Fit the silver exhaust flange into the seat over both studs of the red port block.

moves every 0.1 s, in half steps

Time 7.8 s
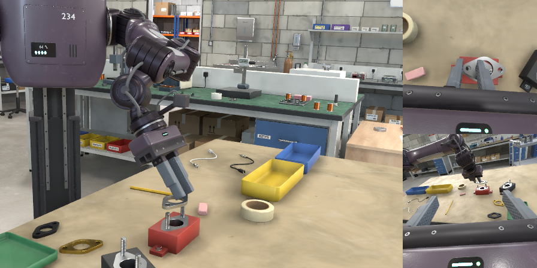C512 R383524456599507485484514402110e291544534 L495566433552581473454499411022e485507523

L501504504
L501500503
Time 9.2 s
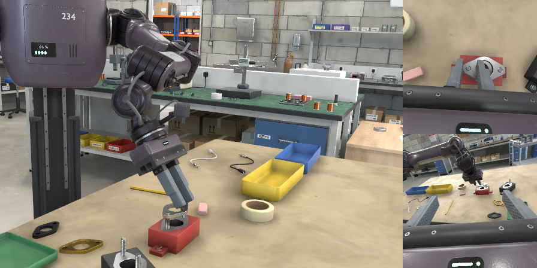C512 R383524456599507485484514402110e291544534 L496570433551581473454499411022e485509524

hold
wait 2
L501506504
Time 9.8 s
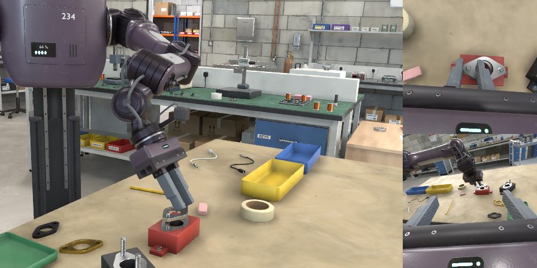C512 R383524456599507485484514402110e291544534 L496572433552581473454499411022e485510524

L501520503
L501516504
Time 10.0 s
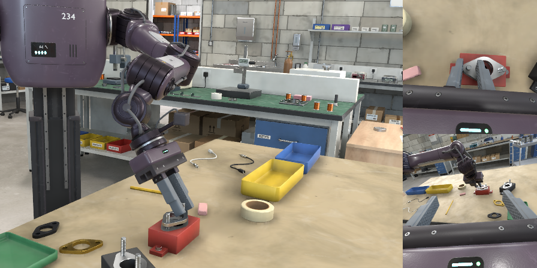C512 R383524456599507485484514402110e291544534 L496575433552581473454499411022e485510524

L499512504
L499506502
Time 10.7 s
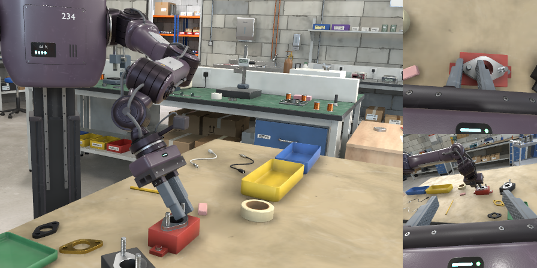C512 R383524456599507485484514402110e291544534 L496576433552581473454499411022e485511524

hold
hold
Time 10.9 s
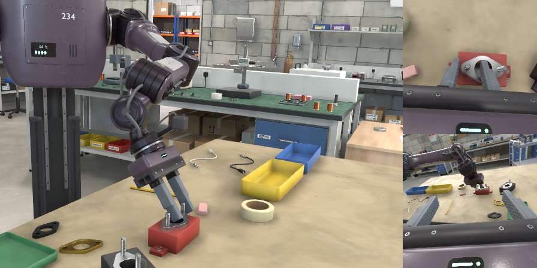C512 R383524456599507485484514402110e291544534 L495576433552581472454499411037e485511524

L504500508
L504488508
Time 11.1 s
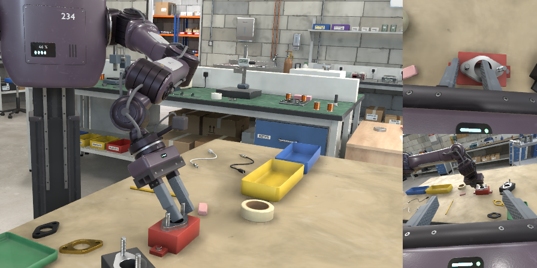C512 R383524456599507485484514402110e291544534 L495576433552581473454499411037e485511524

L502472507
L494446504498500499500
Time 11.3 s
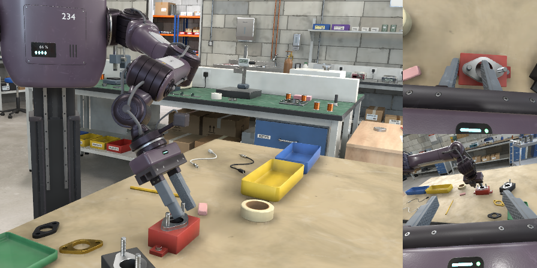C512 R384524456599507485484514402110e291544534 L496573434552581473454499411037e485510524

L489432507497500497540
L484438509498500495500e498474489
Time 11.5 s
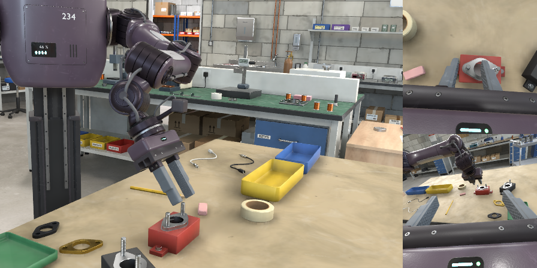C512 R383524456599507485484514402110e291544534 L495566434553580472454499411037e486508524

L480454510498500495500e498446482
L478462509e499410478
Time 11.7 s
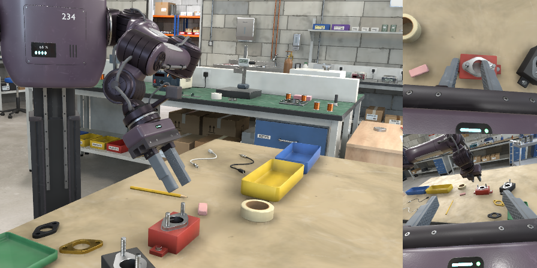C512 R383524456599507485484514402110e291544534 L492561435554579470454499411041e486503523

L485462514499500496500e494400481
L481464519498498495540e489412483
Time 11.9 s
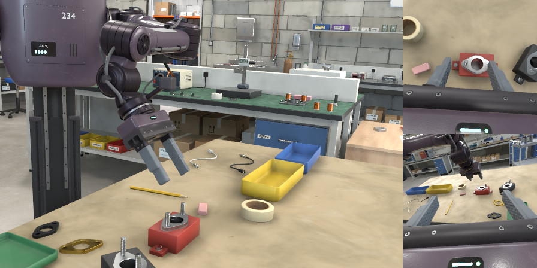C512 R383524456599507485484514402110e291544534 L490557435555578470453499412070e486492521

L470466523498498495540e477416486
L467468522498500495500e476432489
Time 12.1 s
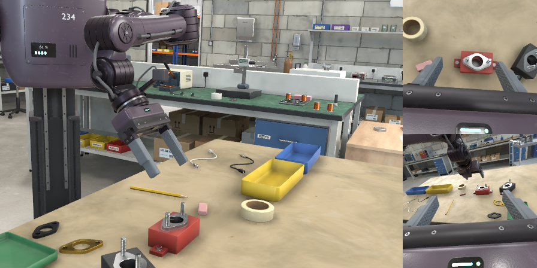C512 R383524456599507485484514402110e291544534 L487554437557576469454499411099e484483519

L474480520e478456490
L485492514501500498500e483474494
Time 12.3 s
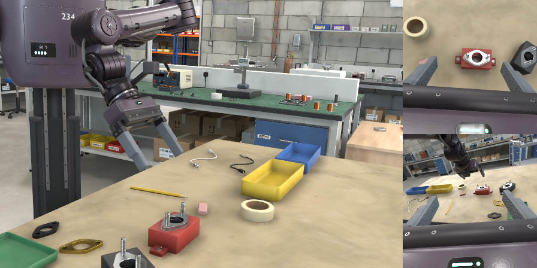C512 R383524456599507485484514402110e291544534 L484551440558575469454499411110e482477519

Le489494494
L501498503
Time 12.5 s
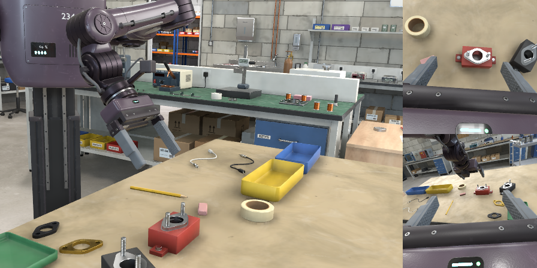C512 R383524456599507485484514402110e291544534 L483551440559575469454499411110e481476519

hold
hold
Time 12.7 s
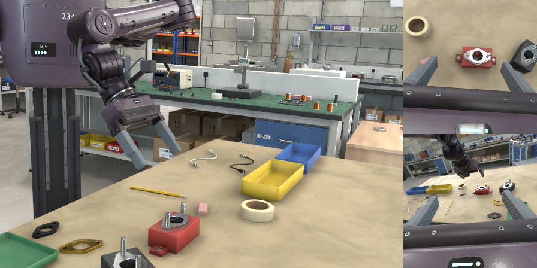C512 R383524456599507485484514402110e291544534 L483551440559575469454499411110e482476519

hold
hold
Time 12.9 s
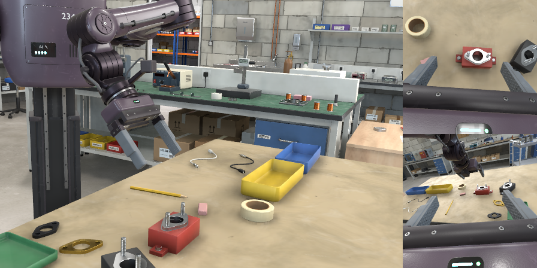C512 R383524456599507485484514402110e291544534 L483551440559575469454499411110e482476519

hold
hold
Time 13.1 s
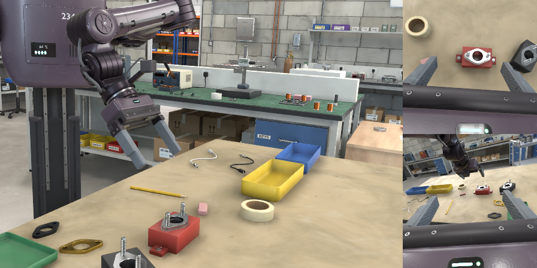C512 R383524456599507485484514402110e291544534 L483551440559575469454499411110e482476519

hold
hold
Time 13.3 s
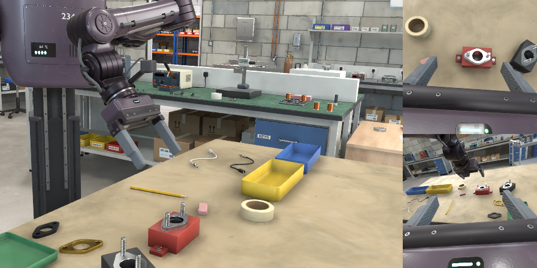C512 R383524456599507485484514402110e291544534 L483551440559575469454499411110e482476519

done
